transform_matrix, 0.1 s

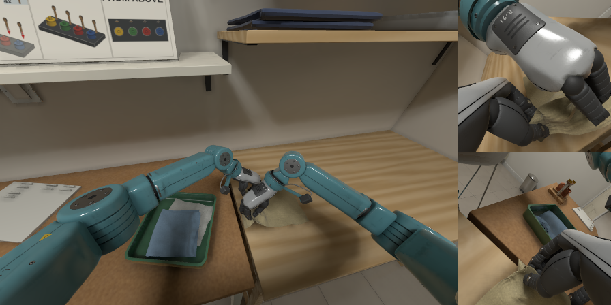R 439 -154 52, 0 0 -100, -5 100 0, 0, tips 16 41 123, 21 57 125, 5 54 125. L 520 -164 54, 0 -1 -100, -5 100 -1, 0, tips 16 -34 125, 21 -48 125, 3 -46 125. Base. Head -12 38. Camera 185 -18 536, 77 -16 -62, -21 -98 0
right matrix: -0.998 -0.055 -0.001 0.439 -0.055 0.998 -0.001 -0.154 0.001 -0.001 -1.000 0.052; gripper: 0.000; thumb: 0.016 0.041 0.123; index: 0.021 0.057 0.125; middle: 0.005 0.054 0.125
left matrix: -0.999 -0.050 -0.002 0.520 -0.050 0.999 -0.007 -0.164 0.003 -0.006 -1.000 0.054; gripper: 0.000; thumb: 0.016 -0.034 0.125; index: 0.021 -0.048 0.125; middle: 0.003 -0.046 0.125
base: 0.000 0.000 0.000
head: -0.209 0.664

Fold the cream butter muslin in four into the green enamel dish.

right matrix: -0.998 -0.055 -0.001 0.438 -0.055 0.998 -0.001 -0.150 0.001 -0.001 -1.000 0.061; thumb: 0.019 0.065 0.111; index: 0.020 0.038 0.117; middle: 0.005 0.045 0.120
left matrix: -0.999 -0.050 -0.003 0.520 -0.050 0.999 -0.006 -0.160 0.003 -0.006 -1.000 0.061; thumb: 0.019 -0.067 0.110; index: 0.018 -0.028 0.115; middle: 0.005 -0.037 0.120
head: -0.212 0.664
